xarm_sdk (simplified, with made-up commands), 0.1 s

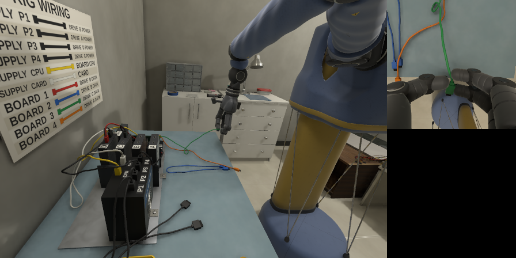R 54 -697 895, 0 -13 -99, -100 1 0, 4, tips 0 -15 158, 15 8 160, -15 14 161. Base. Camera 787 -902 1231, -91 9 -41, 7 100 7
arm.set_servo_cartesian([54.3, -696.7, 895.1, 180.0, -7.3, -90.8])
arm.set_gripper_position(22)
arm.move_thumb(0.0, -15.4, 157.6)
arm.move_index(15.2, 8.1, 159.8)
arm.move_middle(-15.2, 13.9, 160.9)
base.move(0.0, 0.0, 0.0)

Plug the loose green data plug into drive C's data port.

arm.set_servo_cartesian([75.1, -721.2, 933.0, 179.8, -11.2, -82.7])
arm.set_gripper_position(0)
arm.move_thumb(0.0, -10.4, 155.6)
arm.move_index(15.2, 4.1, 157.8)
arm.move_middle(-15.2, 6.9, 157.9)
base.move(0.0, 0.1, 0.0)
